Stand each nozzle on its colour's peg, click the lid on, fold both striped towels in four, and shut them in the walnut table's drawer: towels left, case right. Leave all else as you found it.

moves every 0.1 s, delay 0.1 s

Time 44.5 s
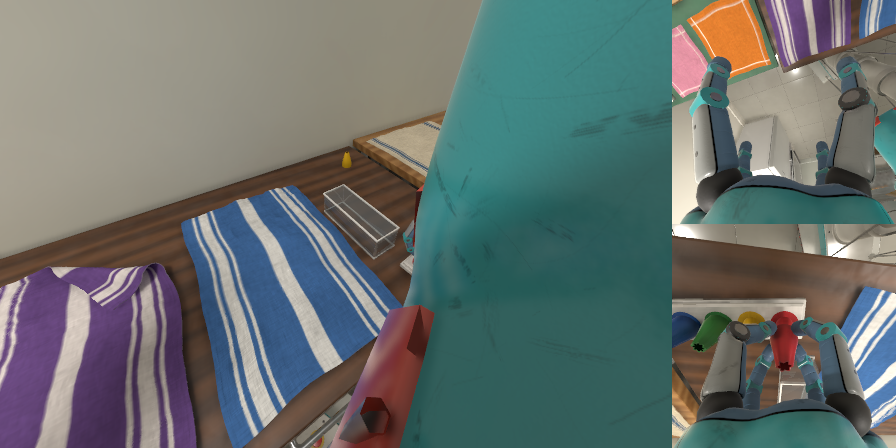C545 R542584316500600499400500507026t500480623i520500623m500520623r481500623e579482355 L395479215500600500550500586126t500573623i573500623m500427623r427500623e396456149 E440545

R500511500m502491496
R500507500t500503499i495500498m501495499r504500499
Rt500499500i500500501m500500501r500500501
R500500499t500498500i502500500m500501500r498500500
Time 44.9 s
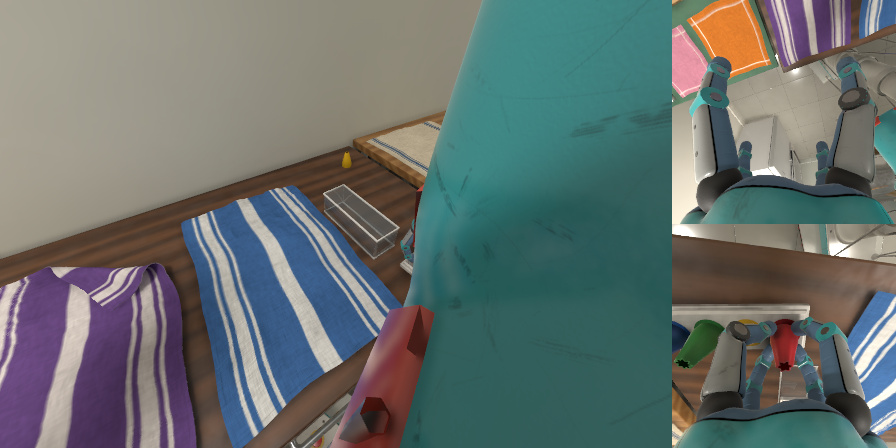C545 R542589316500600499400500507027t500480623i520500623m500521624r480500623e579486354 L395479215500600500550500586126t500573623i573500623m500427623r427500623e396456149 E440545

R500499500501500501500t500497500i503500500m500502500r497500500
Rt500497500i503500499m500504499r496500499
R501499500500500500500t500495500i506500500m500506500r494500500
Ri505500500m500505500
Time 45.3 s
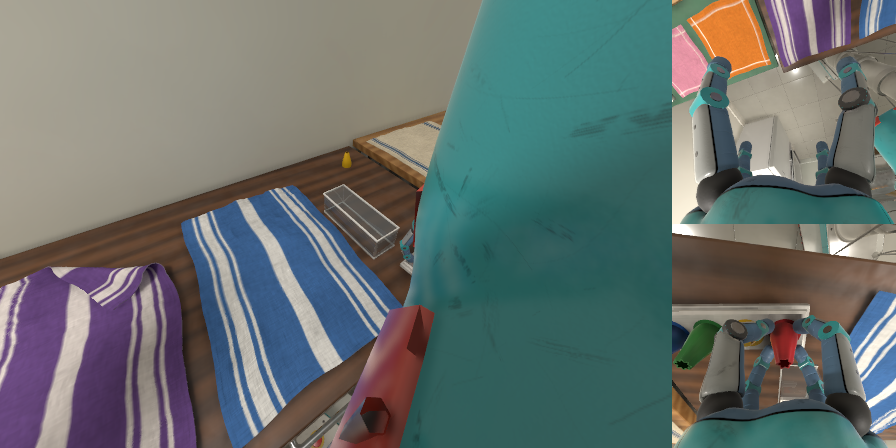C545 R542589316499600500400499507033t500476624i523500623m500523624r477500623e579487354 L395479215500600500550500586126t500573623i573500623m500427623r427500623e396456149 E440545

Rm500503500
hold
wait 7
R500496500
R500492500499500500500
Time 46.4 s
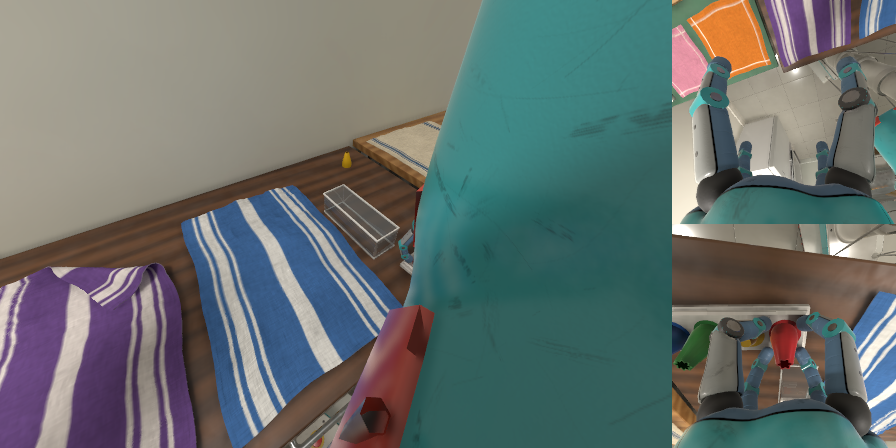C545 R542589316500600499400500507041t500473624i527500624m500527624r473500623e579487354 L395479215500600500550500586126t500573623i573500623m500427623r427500623e396456149 E440545

R500484500497500500500
R500477502495500500500
R499472507494500500500
R496471513495499500500t500497500i503500500m500503500r497500500
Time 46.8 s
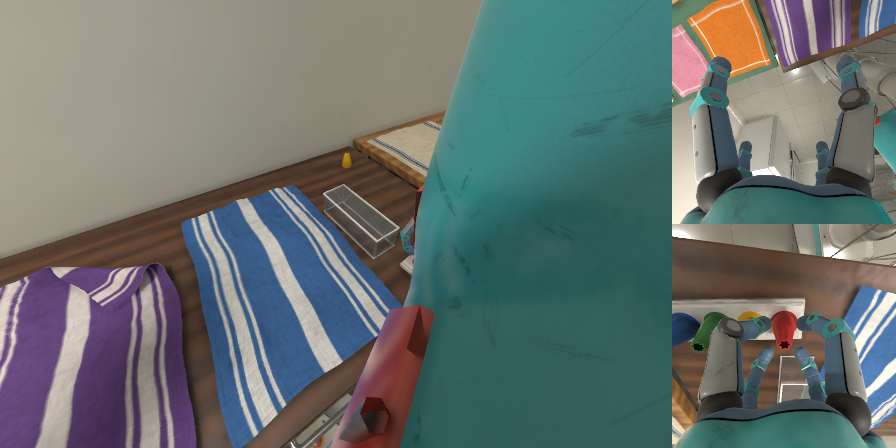C545 R542582317500600494400500507041t500473624i527500624m500527624r473500623e579480355 L395479215500600500550500586126t500573623i573500623m500427623r427500623e396456149 E440545

R492477524r496500500
R488485534
R486493543502500500500
R484497548503500501500
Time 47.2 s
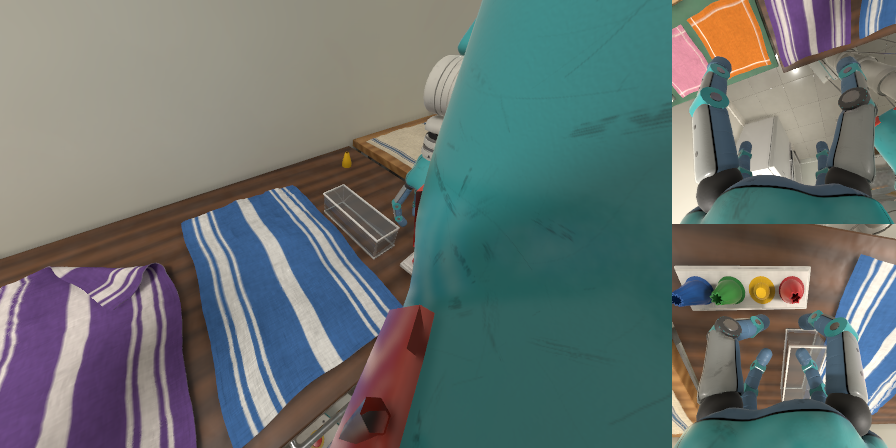C545 R537573328500600491400500506046t500470624i530500624m500530624r470500624e578466357 L395479215500600500550500586126t500573623i573500623m500427623r427500623e396456149 E440545

R483499550504500501500
R483499550504500501500
R482499549504500501500
R482499549504500500500
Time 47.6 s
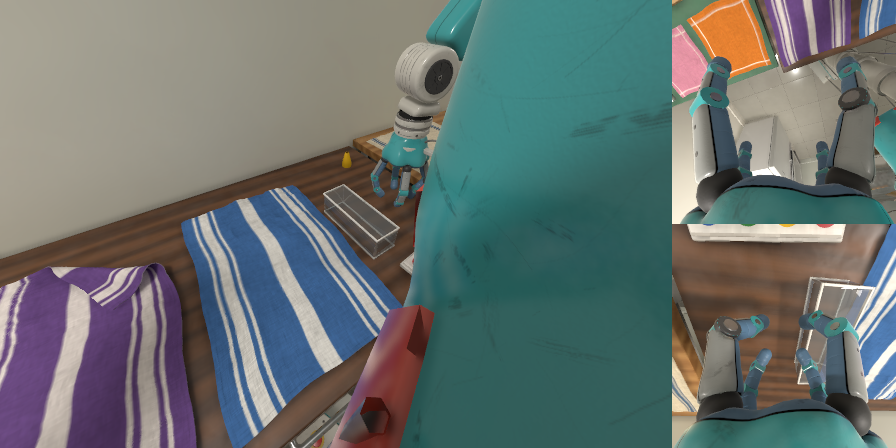C545 R530573350498600497400499506046t500470624i530500624m500530624r469500624e575464357 L395479215500600500550500586126t500573623i573500623m500427623r427500623e396456149 E440545

R483499550504500500500
R483499549504500501500
R483499549504500501500
R483499549505500501500
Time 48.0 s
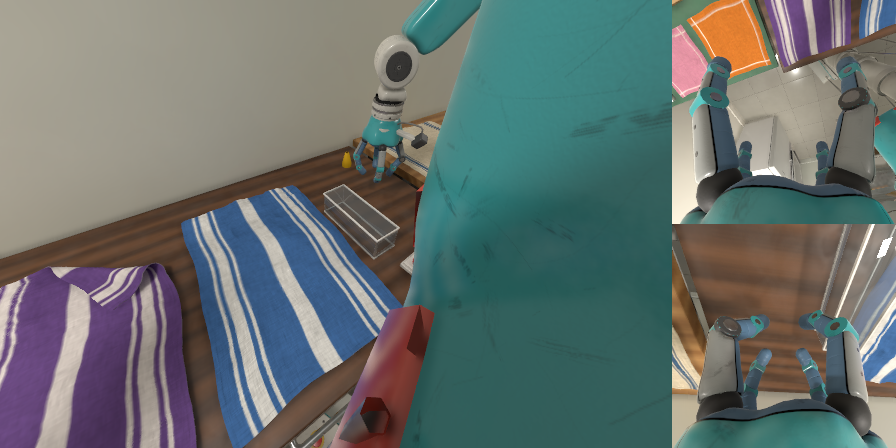C545 R522573372498600502400497506046t500470624i530500624m500530624r469500624e571466359 L395479215500600500550500586126t500573623i573500623m500427623r427500623e396456149 E440545

R483499550505500501500
R483499550504500501500
R483499549504500501500
R484500548504500500500e475518505
